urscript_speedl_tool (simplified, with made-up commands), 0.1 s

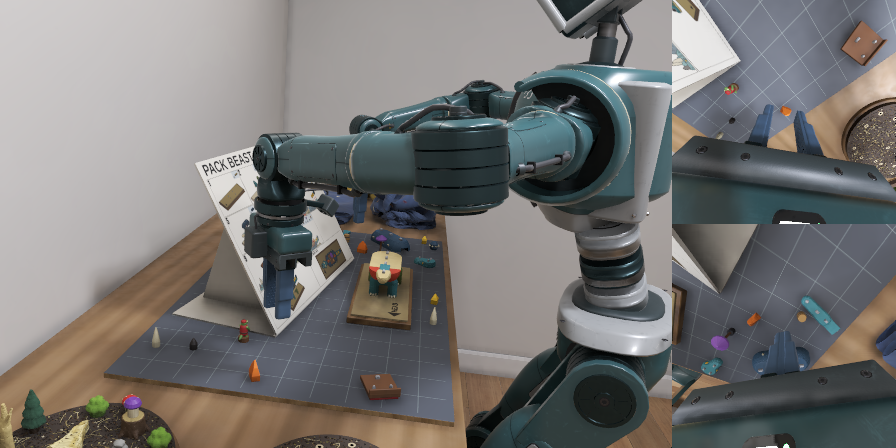R 80 384 1407, 0 100 0, -57 0 82, 0. L -59 351 799, 1 100 0, 48 0 -88, 30. Base. Camera 461, 2 28 96, 100 -7 0

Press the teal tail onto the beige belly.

right: speedl(in_tool([-0.029, 0.081, 0.017, 0.01, 0.00, -0.53]), a=5)
right: rq_move(190)
left: speedl(in_tool([0.000, 0.000, 0.000, 0.00, 0.00, 0.00]), a=5)
left: rq_move(185)
set_base([0.000, 0.000, 0.00])
